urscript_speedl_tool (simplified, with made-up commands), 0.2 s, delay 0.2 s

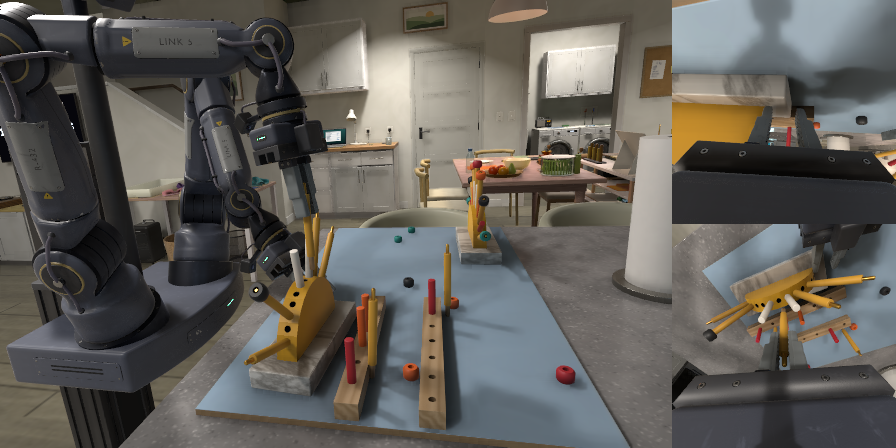R -52 123 591, 15 98 -9, 55 -1 84, 11. L -46 306 702, 64 68 -35, 47 2 88, 30. Base. Camera 361, -2 25 97, 100 7 0

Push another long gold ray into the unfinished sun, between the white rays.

right: speedl(in_tool([0.005, 0.002, 0.021, 0.00, 0.00, 0.00]), a=5)
right: rq_move(255)
left: speedl(in_tool([0.000, 0.000, 0.000, 0.00, 0.00, 0.00]), a=5)
left: rq_move(186)
set_base([0.000, 0.000, 0.00])
